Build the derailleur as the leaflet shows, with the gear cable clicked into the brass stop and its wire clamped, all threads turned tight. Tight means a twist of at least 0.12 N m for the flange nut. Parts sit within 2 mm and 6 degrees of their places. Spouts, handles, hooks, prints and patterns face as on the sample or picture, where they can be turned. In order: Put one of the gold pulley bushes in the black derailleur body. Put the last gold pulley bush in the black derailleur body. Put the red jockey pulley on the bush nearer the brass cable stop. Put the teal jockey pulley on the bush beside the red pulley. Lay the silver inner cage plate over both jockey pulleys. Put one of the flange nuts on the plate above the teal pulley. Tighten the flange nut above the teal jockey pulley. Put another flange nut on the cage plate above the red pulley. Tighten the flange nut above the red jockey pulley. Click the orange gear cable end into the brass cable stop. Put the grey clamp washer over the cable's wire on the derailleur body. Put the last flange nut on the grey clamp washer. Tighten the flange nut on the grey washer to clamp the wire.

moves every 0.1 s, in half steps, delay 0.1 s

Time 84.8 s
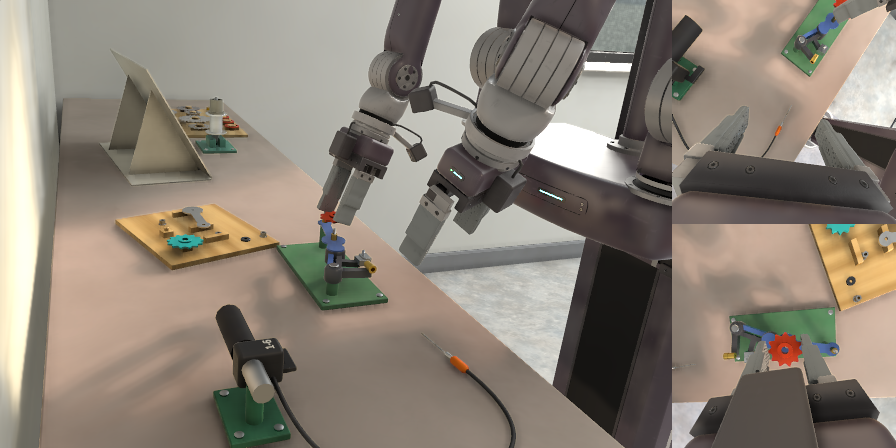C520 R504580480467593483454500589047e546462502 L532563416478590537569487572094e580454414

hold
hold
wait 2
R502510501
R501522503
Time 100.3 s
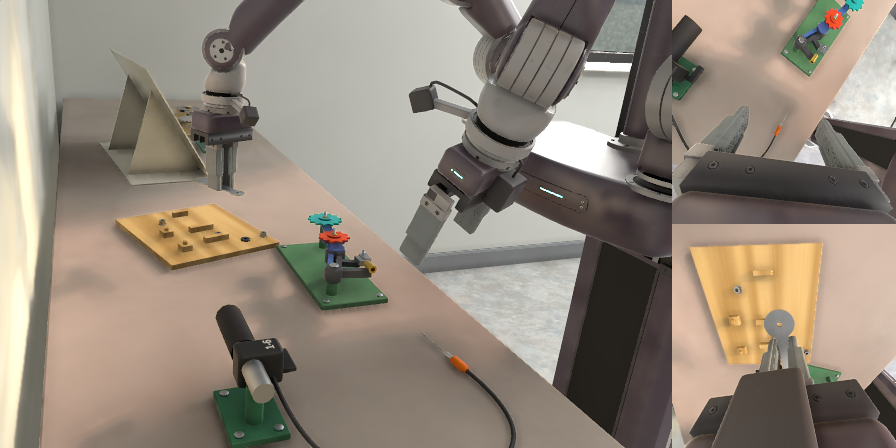C520 R459580512500600500553500585015e511477513 L532563417478590537569487571094e580453414

R550482473501412498500
R550484473500410500500
R550488473500410500500
R550490473500412500500
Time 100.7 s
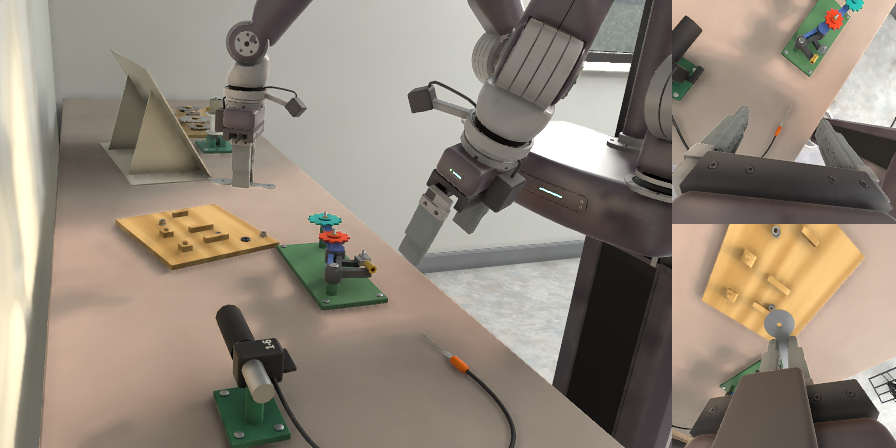C520 R469577506499600500491500600015e518471511 L532563417478590537569487571094e580453414

R547492474501414498500
R547492474500412500500
R547494474500412500500
R549496475500412500500
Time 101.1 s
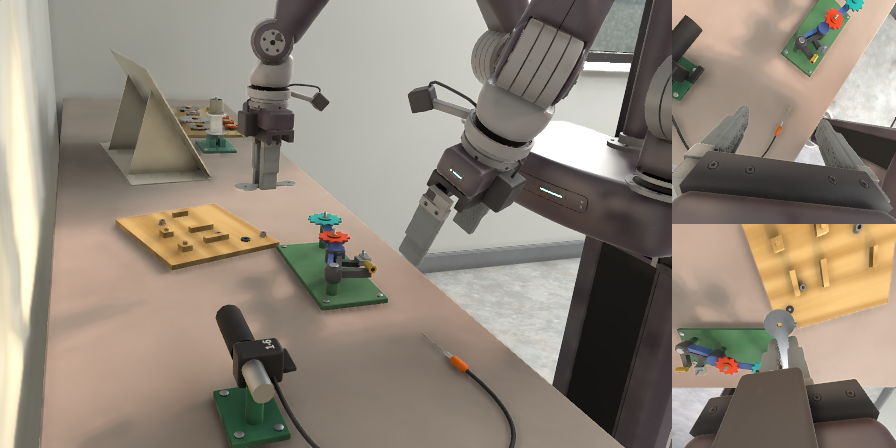C520 R478576501500600500434500575015e524466508 L532563417478590537569487571094e580453414

R552498473502410501500
R552500472502410501500
R555504470500412500500
R558508468501416498500
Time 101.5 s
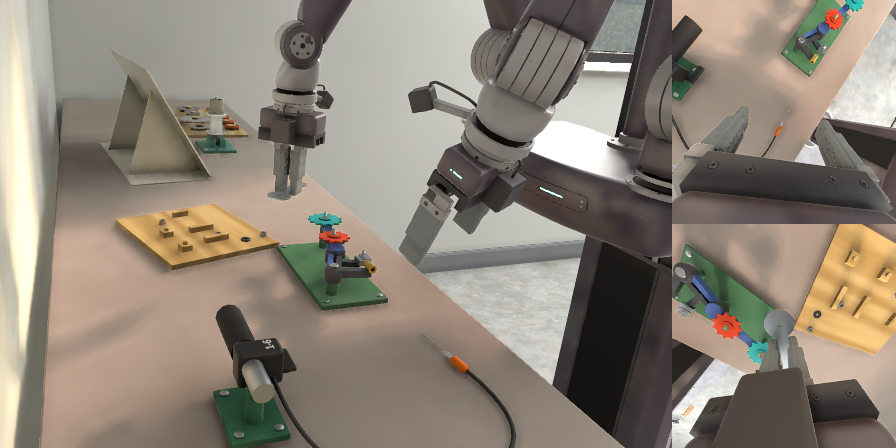C520 R489577495499600500402499519015e529463504 L532563416478590537569487571094e580453414

R561514466500432500500
R560520468500450500500
R541520478498474499500
R519516490498490499500
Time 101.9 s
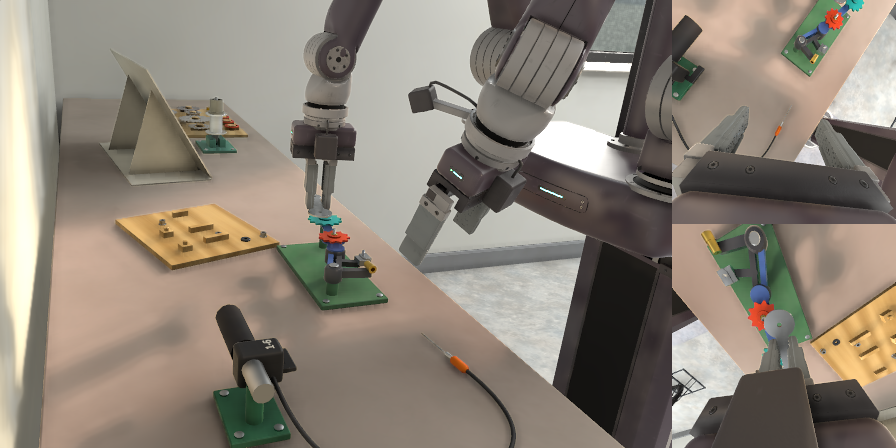C520 R500580488499600500402499481015e533463500 L532563416478590537569487572094e580453414

R507512499
hold
R502500501
hold
